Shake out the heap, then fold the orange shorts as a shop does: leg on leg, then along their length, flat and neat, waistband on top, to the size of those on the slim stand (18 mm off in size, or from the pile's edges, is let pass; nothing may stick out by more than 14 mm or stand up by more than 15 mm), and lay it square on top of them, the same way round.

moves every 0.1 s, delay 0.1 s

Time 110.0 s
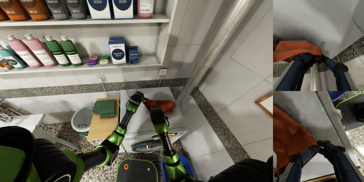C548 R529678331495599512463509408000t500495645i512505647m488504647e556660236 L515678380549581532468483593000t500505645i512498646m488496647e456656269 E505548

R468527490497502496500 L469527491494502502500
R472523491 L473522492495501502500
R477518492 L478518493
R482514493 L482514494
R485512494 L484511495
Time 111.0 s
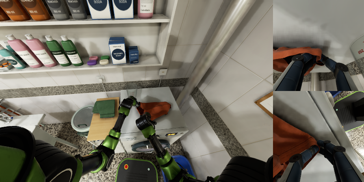C548 R515690327499600508461507408000t500495645i512504647m488504647e555660237 L501691375548584525469489594000t500505645i512498646m488496647e452657264 E505548

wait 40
R500503499t500531478i500473484m500474484 L500502499t500470479i500522486
R500506499t500521486i500483490m500484490 L500505499t500480487i500512492m500517490
Rt500498497i500504497m500505497 Lt500502497i500493499m500496497
Rt500481500i500517499m500516499 Lt500519501i500479501m500481499
Rt500478501i500520500m500520500 Lt500522501i500479501m500481499
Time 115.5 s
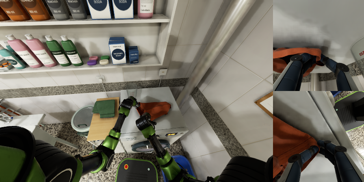C548 R516692327499600508461507408000t500491643i512508645m488508645e555660237 L501692375548584525469489594000t500509643i512492645m488492646e452658264 E505548

Rt500479502i500519501m500520501 L500500499t500520502i500480501m500480500
Rt500492501i500509501m500510501 Lt500508501i500491501m500491501
R500498499 L499499499i500497501
R498493498 L496494498t500499500i500501500
R496487498t500501500m500499500 L493488496m500501500
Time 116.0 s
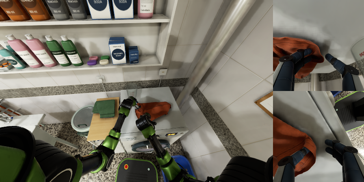C548 R515692327499600508461507408035t500474646i512525647m488525647e555660237 L501692375548584525469489595035t500526646i512475647m488475647e452658264 E505548

R494482497 L490484495
R494479497 L488482494
R494478497 L487481494
R494478497 L487481494
R493478497 L488481494
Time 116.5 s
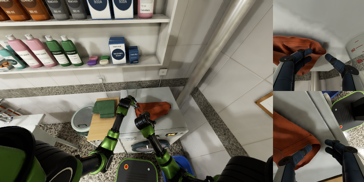C548 R513684326499600508461507408034t500474646i512525647m488525647e554660239 L497685374548584525469489594033t500526645i512476646m488475647e450658262 E505548

R493478497 L487481494
R494478497 L488481494
R495478498 L488480493
R503476503500502500500 L488474488498498504500
R512474510500504500500 L488468482496496508500
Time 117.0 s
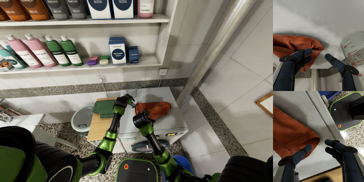C548 R511676326499600509461507408034t500474646i512525647m488525647e551659242 L492678371547585525469489594033t500526645i512476646m488475647e449658261 E505548

R521472515500506501500 L489462477495495511500
R525471518501507501500 L489459475494494513500
R526471518501507501500 L490458474493493514500
R526471518501507500500 L489458474493493514500
R526471519501507500500 L489458474493493514500
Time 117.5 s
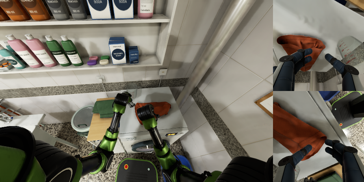C548 R520665333498600509454507412034t500474646i512525647m488525647e548658249 L487663362531593522463491592033t500526645i512476646m488475647e452657264 E505548

R525472518501506500500 L489460475493493513500
R518479513501505500500 L492470481
L496482488
L499492494498499503500
hold
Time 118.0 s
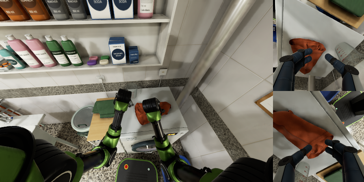C548 R526658338499599510448508415034t500474646i512525647m488525647e546657255 L484653356519597518458492591033t500526645i512476646m488475647e455656269 E505548

hold
hold
R517495508500498501500t500496500i500504500m500504500
R534490516500497502500t500488500i500512500m500512500 L500500499
R549486524500496503500t500487500i500513500m500513500
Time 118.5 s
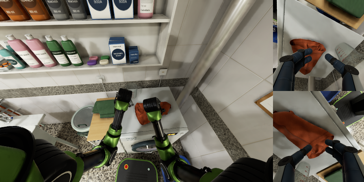C548 R530657340498599510449508414041t500470646i512529647m488528647e547657257 L484653356518597517459492591033t500526645i512476646m488475647e456656269 E505548

R555484526500496503500
R557483527500496503500
R557483527500496503500
R557483527500496503500
R557483527501496503500
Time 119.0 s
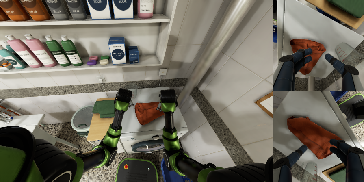C548 R551651350493599509454505411060t500461646i512538647m488538647e552655266 L484653356518597517459492591033t500526645i512476646m488475647e455656269 E505548

R557483527501496503500
R554483525501496503500
R540487518
hold
R509496503500499500500
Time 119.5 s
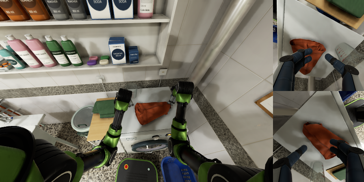C548 R568646359489599509458503409060t500461646i512538647m488538647e559651276 L484653356518597517459492591033t500526645i512476646m488475647e455656269 E505548

R502498500
hold
hold
R507501497502499504500 L509506492498502502500t500504500i500495500m500496500
R515502494504499509500 L519513484497505504500t500506500i500493500m500494500
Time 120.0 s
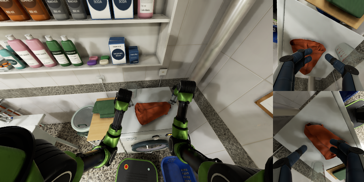C548 R569645360489599509458503409060t500461646i512538647m488538647e560650277 L484653356518597517459492591033t500526645i512476646m488475647e455656269 E505548

R521502492505498512500 L528519477495507506500i500494500
R524502490506498514500 L532521474495508508500
R525502490506497514500 L533521473495508508500
R525503490506497514500 L532522473495508508500
R525503491506497514500 L531522473494508507500
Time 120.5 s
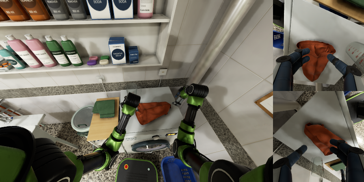C548 R578647357471595515461503408060t500461646i512538647m488538647e566652272 L496661347510599509468494595045t500532645i512469646m488469647e458657265 E505548

R524503491506498514500 L531522473494508507500
R524503491506498515500 L532522473494508507500
R524504491506497515500 L532523474495508507500
R525505489506497517500 L530526475496506505500
R526507488506497519500 L527530476
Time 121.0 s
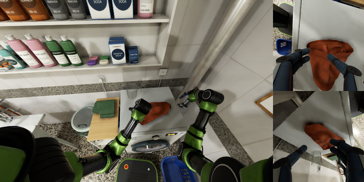C548 R587648354453586520464502407060t500461646i512538647m488538647e572653267 L508670337501600501479499598045t500532645i512469646m488469647e461657263 E505548

R527508486506496521500 L524534477
R526508486506496522500 L522535478
R520506488505497518500 L515531483
R513505491504498513500 L508525490
R507503494502500509500 L503521495
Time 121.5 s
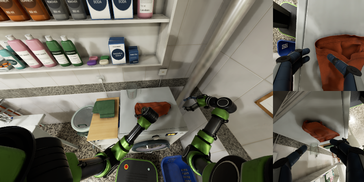C548 R595651350432570523468500405060t500461646i512538647m488538647e577653263 L516683330500600500480500598045t500532645i512469646m488469647e459658258 E505548

R503503495501500507500 L500518498
R502503496501501506500 L499518499
R502503496501500506500 L499518499
R503503496501500506500 L499518499
R504503496501500506500 L499518499
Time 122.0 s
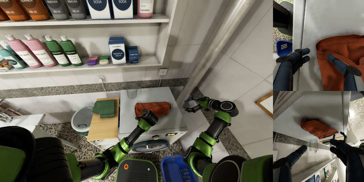C548 R597652349426563524468498405060t500461646i512538647m488538647e579653262 L516690329500600500480500598045t500532645i512469646m488469647e458658257 E505548

R503503496500500505500 L499517499
R502502496500501505500 L499517499
R501501497 L499512499
hold
R500500498500500501500
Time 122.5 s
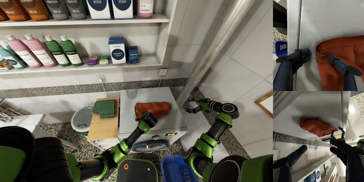C548 R598653348422558525467496406060t500461646i512538647m488538647e579653261 L516695329500600500480500598045t500531645i512469646m488469647e457658256 E505548

Lt500501500
hold
hold
L500496499t500501501
L501491500
L506490501
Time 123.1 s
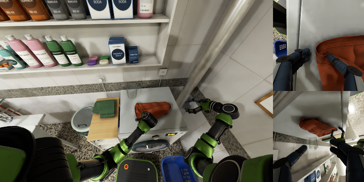C548 R598653348422558524467496406060t500461646i512538647m488538647e579653261 L516695329500600501480499598046t500532645i512469646m488469647e457658256 E505548

L510493502
L509501502
L506508501
L501509500
hold
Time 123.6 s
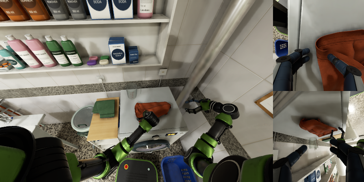C548 R598653348422558524467496406060t500461646i512538647m488538647e579653261 L519695330500600500480500598046t500533646i512469646m488469647e459658258 E505548

hold
L499502499
R499499500 Lt500500499
hold
hold
hold
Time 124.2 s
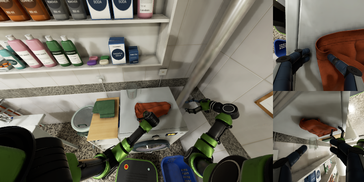C548 R598653348422558524467496406060t500461646i512538647m488538647e579653261 L519695331500600501480499598046t500532645i512469646m488469647e459658258 E505548

Lt500497501i500504500m500504500
Lt500496501i500505500m500505500
Lm500505500
Lt500495500i500505500m500505500
Lt500495500i500505500m500505500
Lt500495500i500505500m500505500
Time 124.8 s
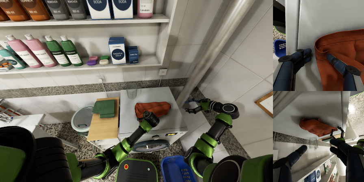C548 R598653348422558524467496406060t500461646i512538647m488538647e579653261 L519695331500600501480499598036t500528645i512475646m488475647e459658258 E505548

Lt500495500i500505500m500505500
Lt500495500i500505500m500505500
Lt500496500i500505500m500505500
Lt500496500i500505500m500505500
Lt500496500i500505500m500505500
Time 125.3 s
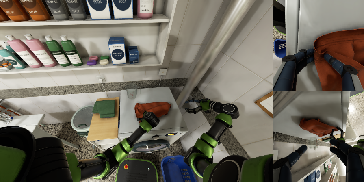C548 R598653348422558524467496406060t500461646i512538647m488538647e579653261 L519695331500600501480499598023t500522645i512482646m488482647e459658258 E505548

Lt500496500i500505500m500505500
Lt500496500i500505500m500505500
Lt500496501i500505500m500506500
Lt500496501i500505500m500506500
Lt500496501i500505500m500506500
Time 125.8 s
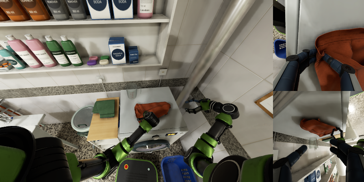C548 R598653348422558524467496406060t500461646i512538647m488538647e579653261 L519695331500600501480499598012t500518645i512488647m488489647e459658258 E505548

Lt500495500i500505500m500506500
Lt500494500i500506500m500506500
Lt500499499i500506499m500506499
Li500507499m500506499
Lt500497499i500503499m500503499
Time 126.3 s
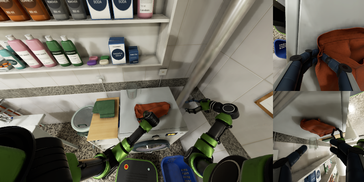C548 R598653348422558524467496406060t500461646i512538647m488538647e579653261 L519695331500600501480499598002t500515645i512495647m488496648e459658258 E505548

Lt500485494i500511495m500511494
Lt500473486i500519489m500520488
Lt500466480i500525485m500526484
Lt500468480
hold
hold
hold
Lt500470482
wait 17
L499493499
L499484500
L500476501
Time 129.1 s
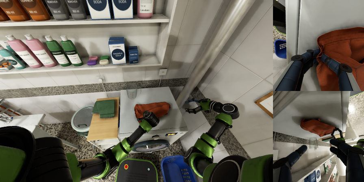C548 R598653348422558524467496406060t500461646i512538647m488538647e579653261 L519695330500600500480500598000t500511644i512497646m488497647e459658258 E505548

L501472501
L501470501
L501470501
L501470501
L501469502
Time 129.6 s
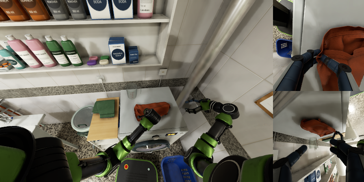C548 R598653348422558524467496406060t500461646i512538647m488538647e579653261 L520685331500600500480500598000t500509643i512498646m488498646e461657260 E505548

L501465504502500498500
L502460506504499495500
L502456507505499493500
L503454508506498492500
L503453508506498491500
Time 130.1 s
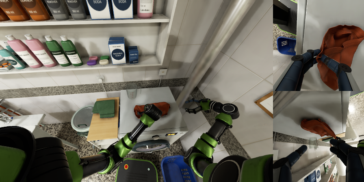C548 R598653348422558524467496406060t500461646i512538647m488538647e579653261 L521670333505600504479497598000t500509643i512498646m488498646e465655263 E505548

L503453509507498491500
L503453509507498491500
L502453509507499491500
L502453509507499491500
L503453509507499491500
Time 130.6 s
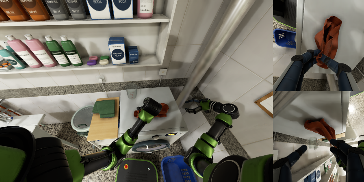C548 R598653348422558524467496406060t500461646i512538647m488538647e579653261 L523652337516598513476491597000t500508643i512498646m488498646e469653268 E505548

L503453508506498491500
L503453508506498491500
L503453508506498491500
L502453508507498491500
L501453507507498491500
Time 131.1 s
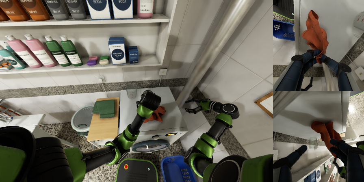C548 R598653348422558524467496406060t500461646i512538647m488538647e579653261 L525635341527594522473486595000t500508643i512498646m488498646e474650274 E505548

L499453507507498491500
L498453506507499491500
L497453505507499491500
L497453505507499491500
L497453505507498491500
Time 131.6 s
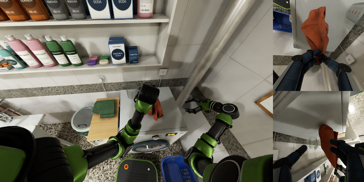C548 R598653348422558524467496406060t500461646i512538647m488538647e579653261 L525619344536588530469481593000t500508643i512498646m488498646e479646279 E505548

L497453505507498491500
L497453505507498491500
L497453505507498491500
L497453505507498491500
L497453505507499491500
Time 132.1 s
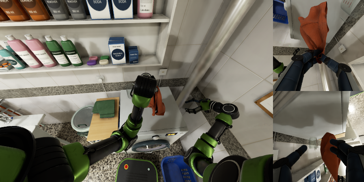C548 R598653348422558524467496406060t500461646i512538647m488538647e579653261 L525601347545580539465477591000t500508643i512498646m488498646e484640286 E505548

L498454505507499491500
L498454505507499491500
L498456504506498491500
L497466503505499493500
hold
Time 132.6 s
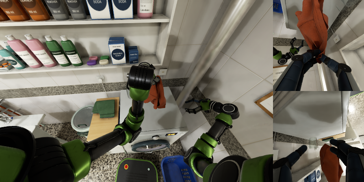C548 R598653348422558524467496406060t500461646i512538647m488538647e579653261 L525581349554570547460473587000t500508643i512498646m488498646e490631295 E505548

hold
hold
hold
hold
hold
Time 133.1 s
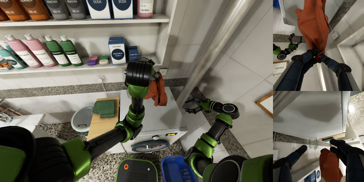C548 R598653348422558524467496406060t500461646i512538647m488538647e579653261 L524578350555568548459472587000t500508643i512498646m488498646e490630296 E505548

hold
hold
L498499498
hold
hold
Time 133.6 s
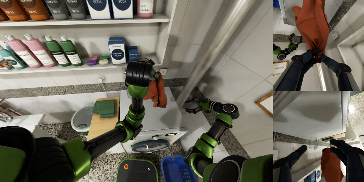C548 R598653348422558524467496406060t500461646i512538647m488538647e579653261 L524578350555568548459472587000t500508643i512498646m488498646e490630296 E505548

hold
hold
hold
hold
hold
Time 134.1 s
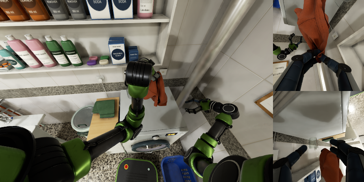C548 R598653348422558524467496406060t500461646i512538647m488538647e579653261 L524578350555568548459472587000t500508643i512498646m488498646e490630296 E505548

hold
hold
hold
hold
hold
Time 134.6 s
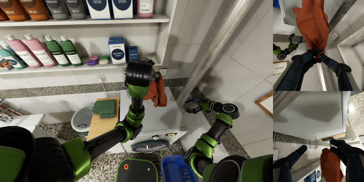C548 R598653348422558524467496406060t500461646i512538647m488538647e579653261 L524578350555568548459472587000t500508643i512498646m488498646e490630296 E505548

hold
hold
hold
hold
hold
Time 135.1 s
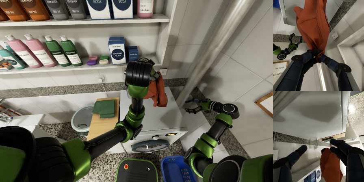C548 R598653348422558524467496406060t500461646i512538647m488538647e579653261 L524578350555568548459472587000t500508643i512498646m488498646e490630296 E505548

hold
hold
hold
hold
hold
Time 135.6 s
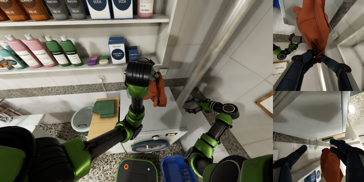C548 R598653348422558524467496406060t500461646i512538647m488538647e579653261 L524578350555568548459472587000t500508643i512498646m488498646e490630296 E505548

hold
hold
hold
hold
hold
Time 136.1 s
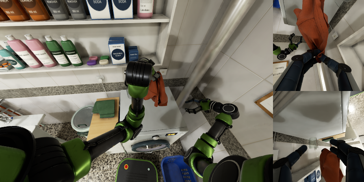C548 R598653348422558524467496406060t500461646i512538647m488538647e579653261 L524578350555568548459472587000t500508643i512498646m488498646e490630296 E505548

hold
hold
hold
hold
hold
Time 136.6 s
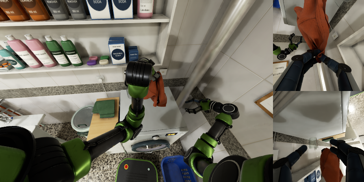C548 R598653348422558524467496406060t500461646i512538647m488538647e579653261 L524578350555568548459472587000t500508643i512498646m488498646e490630296 E505548

hold
hold
hold
hold
hold
